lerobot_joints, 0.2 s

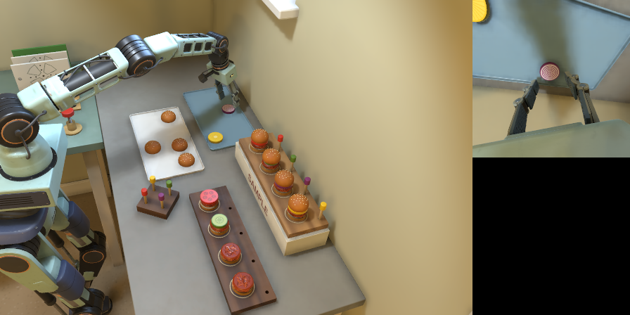R joints -26 74 26 39 -28 55 5, 658 441 61, 21 17 -96, -62 78 0, 66. Torso joints 427. Base. Camera 426 -918 1044, 15 71 -69, 99 -16 4
{"j1.pos": -26.4, "j2.pos": 74.4, "j3.pos": 25.8, "j4.pos": 39.1, "j5.pos": -28.0, "j6.pos": 54.6, "j7.pos": 5.4, "grip.pos": 48, "t1.pos": 427.1, "forward.pos": 0.0, "left.pos": 0.0, "turn_left.pos": 0.0}

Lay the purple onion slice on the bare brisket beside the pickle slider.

{"j1.pos": -26.2, "j2.pos": 74.2, "j3.pos": 25.8, "j4.pos": 39.7, "j5.pos": -28.0, "j6.pos": 53.7, "j7.pos": 5.5, "grip.pos": 48, "t1.pos": 427.1, "forward.pos": 0.0, "left.pos": -0.1, "turn_left.pos": 0.0}
